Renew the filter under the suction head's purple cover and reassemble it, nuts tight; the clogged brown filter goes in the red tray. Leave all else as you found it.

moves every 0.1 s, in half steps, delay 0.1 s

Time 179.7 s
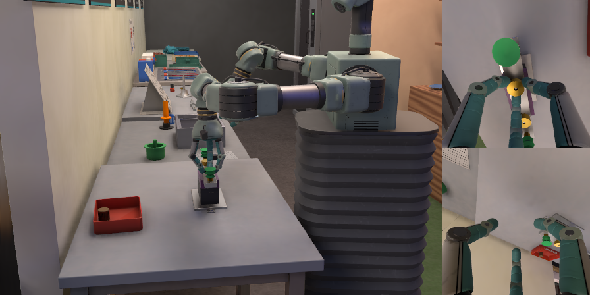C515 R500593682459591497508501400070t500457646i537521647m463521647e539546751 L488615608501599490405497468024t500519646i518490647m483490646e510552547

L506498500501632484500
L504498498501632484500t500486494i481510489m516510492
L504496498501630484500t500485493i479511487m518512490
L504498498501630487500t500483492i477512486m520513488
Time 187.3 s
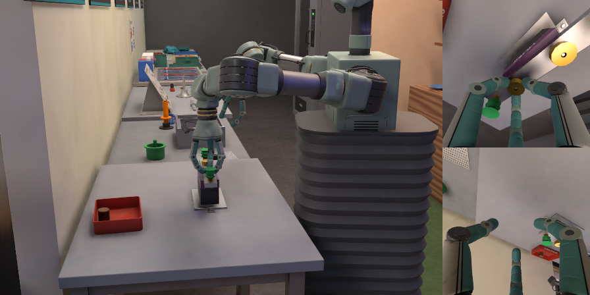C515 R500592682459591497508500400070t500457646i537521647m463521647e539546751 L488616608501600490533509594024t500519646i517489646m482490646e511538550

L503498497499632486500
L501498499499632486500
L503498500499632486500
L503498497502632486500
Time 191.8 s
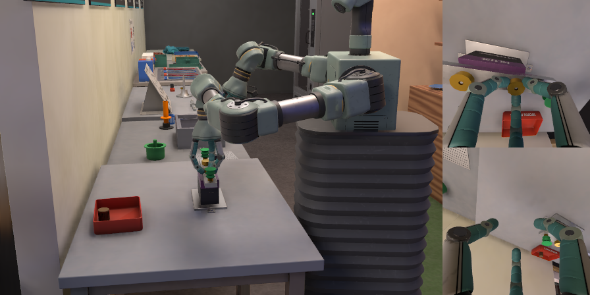C515 R500592682459591497508501400070t500457646i537521647m463521647e539546751 L488616608501599490574492433024t500520646i517490646m482490647e511566548

L503496500501602490500t500489495
L503496500501622487500
L503496500502628486500
L504496498502628486500
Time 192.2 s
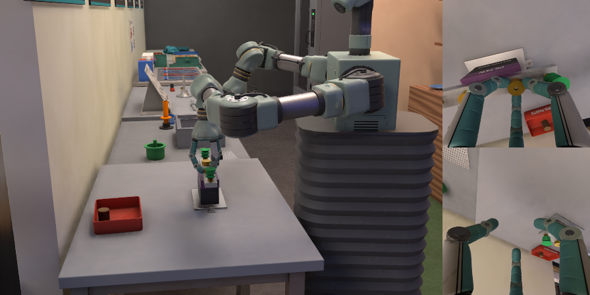C515 R500592682459591497508501400070t500457646i537521647m463521647e539546751 L488616608501599489532490406024t500520646i517489646m482490647e510562548

L504496498502628486500
L504496498501628487500
L504496498501630487500t500487494i484511491m519509491
L504498498502630486500t500485493i482512489m521510489
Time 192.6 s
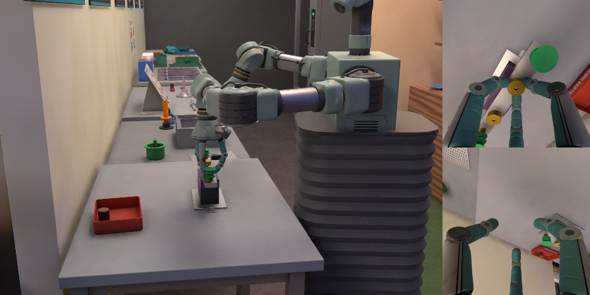C515 R500592682459591497508500400070t500457646i537521647m463521647e539546751 L488616608501599490446492416024t500520646i517489646m482491646e510554547

L504498498501630484500t500483491i479513487m523511487
L503496497499628486500e498478509
L503496497501628487500t500484492
L503496497501628487500m523510488
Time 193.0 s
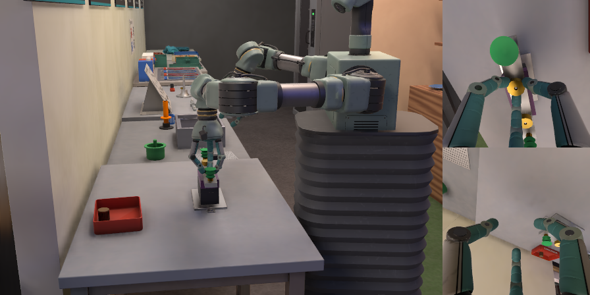C515 R500592682459591497508500400070t500457646i537521647m463521647e539546751 L488616608501599490402499480024t500519646i517489647m483491646e510550548

L503496497501630487500
L503496497499630486500
L503496497499630486500
L503496497499628486500
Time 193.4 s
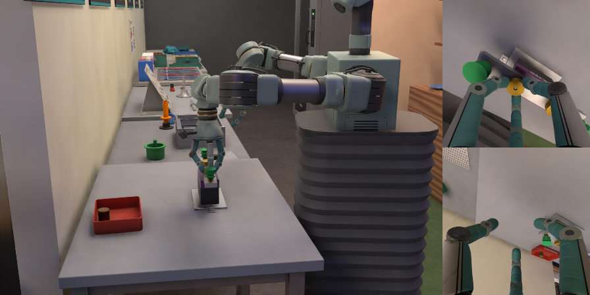C515 R500592682459591497508500400070t500457646i537521647m463521647e539546751 L488616609501599490412505547024t500519645i517489647m483490646e510546548

L503496497501628487500i479514486
L503496497501628487500
L503496497501630487500
L503496497501630487500
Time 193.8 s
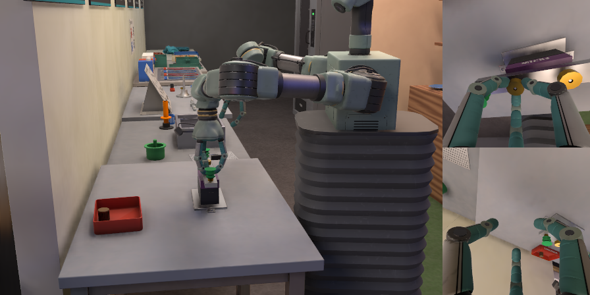C515 R500592682459591497508500400070t500457646i537521647m463521647e539546751 L489616609501600490481510598024t500518645i517489647m483490647e511540550

L501496496501630487500
L500496497501630487500
L501496499499618489500t500486494i479515486m524510486
L501496499500596492500
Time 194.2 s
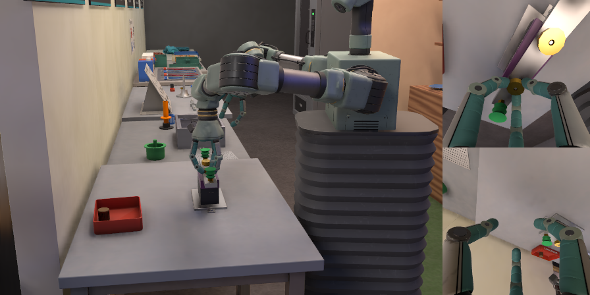C515 R500592682459591497508500400070t500457646i537521647m463521647e539546751 L489616608501600490549508587024t500518645i517488646m482490647e511537550

L501496499500566494500
L501496499500536497500i482518487m527508485
hold
Li485520488m527505486
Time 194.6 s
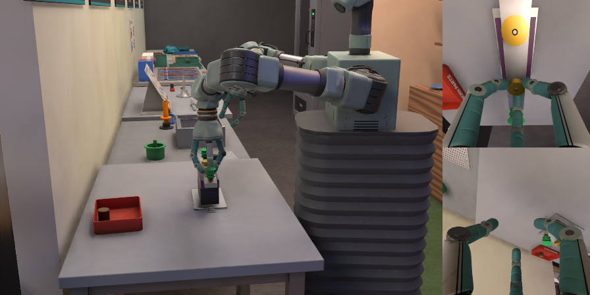C515 R500592682459591497508500400070t500457646i537521647m463521647e539546751 L489616608501599490583505556024t500519646i514486646m481492647e511535551

hold
hold
L503496497500524497500i486521487m528505485
L503496497500546494500
L504496498500556494500i487522488
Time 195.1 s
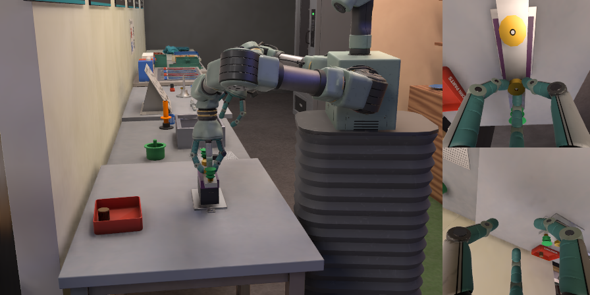C515 R500592682459591497508500400070t500457646i537521647m463521647e539546751 L488616608501599490587504550023t500520646i514487646m483490647e511534551

L503496500501552496500
L504496498500536497500
Lt499484492i487523487m526506486
hold
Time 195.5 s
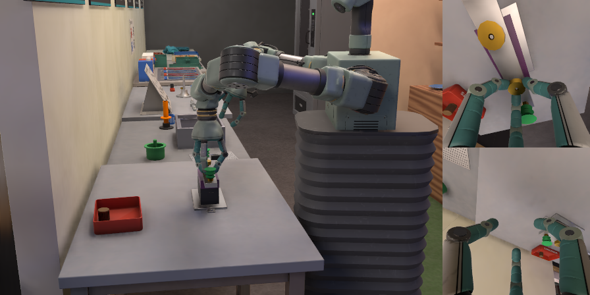C515 R500592682459591497508500400070t500457646i537521647m463521647e539546751 L488616608501599490597501526023t500520646i514487646m483490647e511533552

hold
L504496498501524499500
L504496498501546496500t499484492i488524487
L504496498500556494500
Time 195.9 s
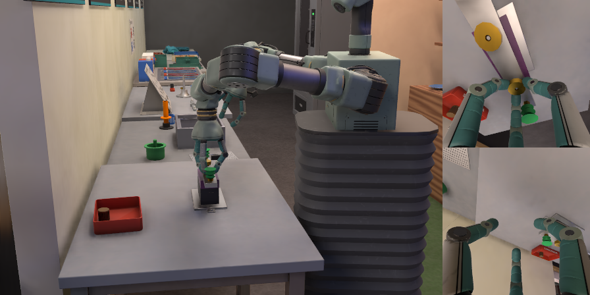C515 R500592682459591497508500400070t500457646i537521647m463521647e539546751 L488616608501599490598501521023t500520646i514487646m484490647e511533552

L504496498500552494500t499483492i489525487
L504496498500536497500
hold
hold
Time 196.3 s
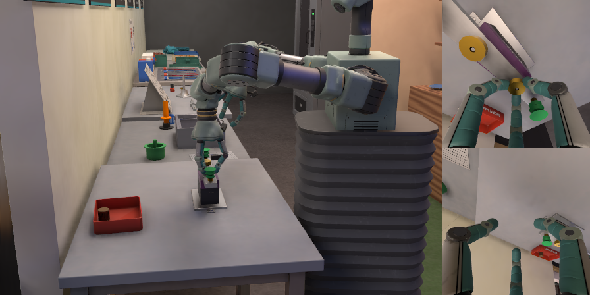C515 R500593682459591497508500400070t500457646i537521647m463521647e539546751 L488616608501599490600498492023t500521646i514487645m484491646e511532552

hold
L504496498500494500500t499487494i489518491m519504491
L504496498499484501500t500495499i496506498m507501498
L506492500t500501500i501500500m499500500
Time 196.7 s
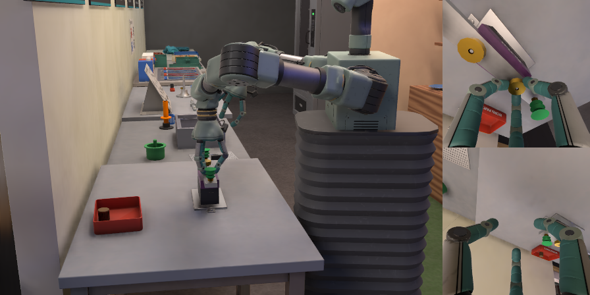C515 R500592682459591497508500400070t500457646i537521647m463521647e539546751 L488616608501599490600498493024t500521646i513486645m483490647e511532552

L504486501t500502500i502499500m498499500
L504470501t500503499i503499499m498499499
L503450500501498501500t500500499i499502499m501501499
L502424489502496504500t500504500i503500500m497498500
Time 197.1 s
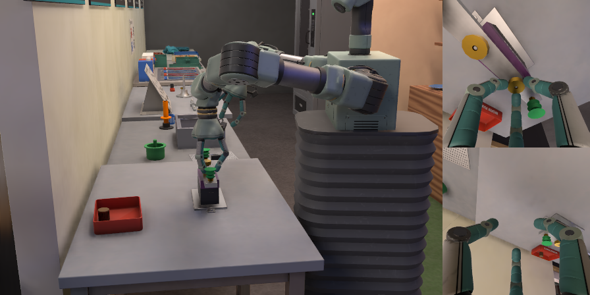C515 R500592682459591497508501400070t500457646i537521647m463521647e539546751 L489613609501599489600499497029t500524646i516485645m481489647e512529552

L503408473500492508500t500512500i512496501m488493500
L507416444502486518500t500520500i520492501m482489500
L509436416504478525500t500515500i518494501
L511460396507474531500
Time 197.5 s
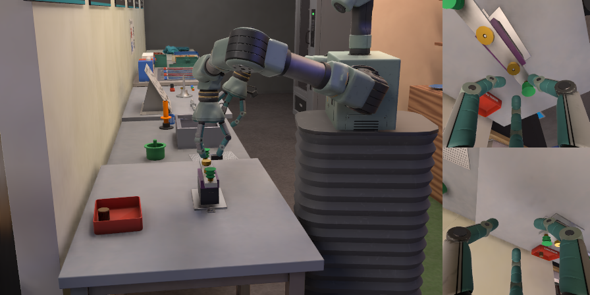C515 R500592682459591497508500400070t500457646i537521647m463521647e539546751 L489600605497599490600504502050t500535646i526482646m472484647e517522547

L510476390509472532500
L510484390509474532500
L510486393509474532500
L509486400509474532500
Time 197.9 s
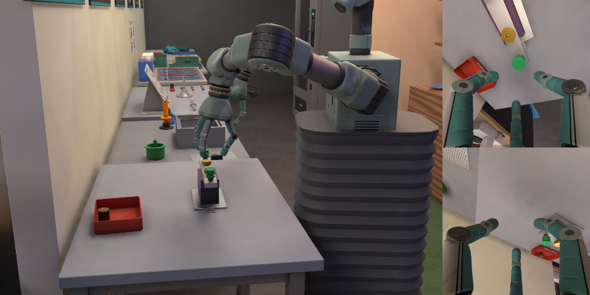C515 R500592681459591497508501400070t500457646i537521647m463521647e539546751 L490595583477597493595524520069t500543646i536478647m463478647e533522522

L510488409509476529500
L508490429508482524500
L506492452506488514500
L504494474503494508500
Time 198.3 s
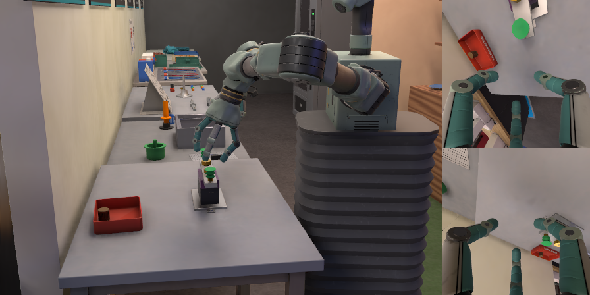C515 R500592681459591497508501400070t500457646i537521647m463521647e539546751 L490593568461592495586538534069t500543646i537478647m463478647e545527508

hold
hold
hold
hold
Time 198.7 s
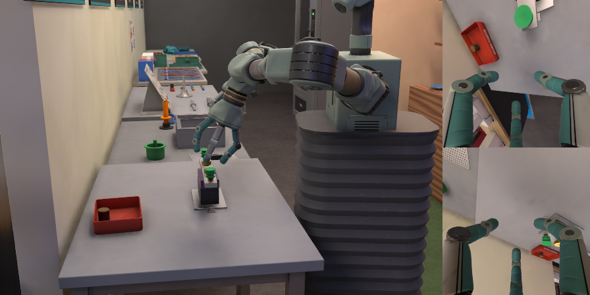C515 R500592681459591497508501400070t500457646i537521647m463521647e539546751 L490593566459591495584540536070t500543646i537478647m463478647e547528507

hold
hold
hold
hold
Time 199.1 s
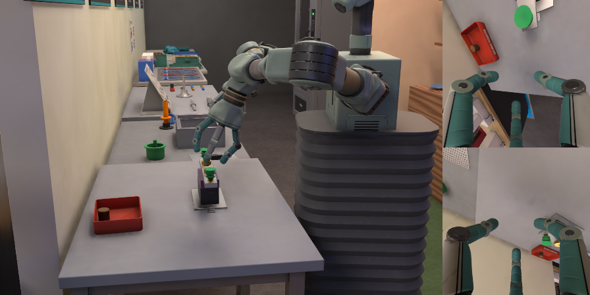C515 R500592681459591497508501400070t500457646i537521647m463521647e539546751 L491593566459591495584540536070t500543646i537478647m463478647e547528507

hold
hold
hold
hold
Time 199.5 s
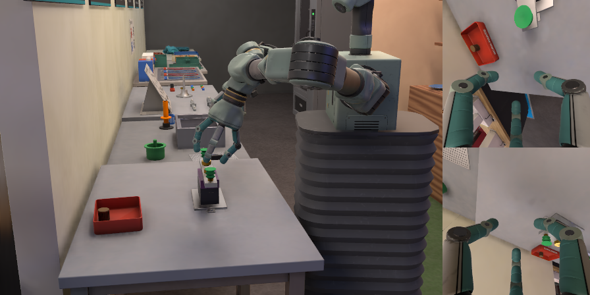C515 R500592681459591497508501400070t500457646i537521647m463521647e539546751 L490593566459591495584540536070t500543646i537478647m463478647e547528507

done
